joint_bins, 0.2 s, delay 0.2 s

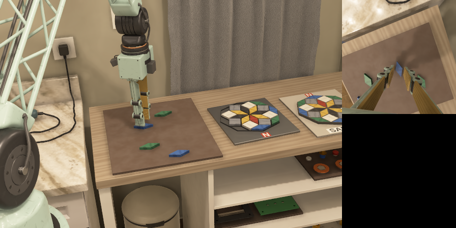R joints -40 44 109 -1 27 -88, 601 469 54, 0 0 -100, 79 62 0, 37. Torso joints 151. Camera -43 -733 792, 47 74 -48, 83 -56 -6

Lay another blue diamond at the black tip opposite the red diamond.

128 130 128 128 126 128 53 128
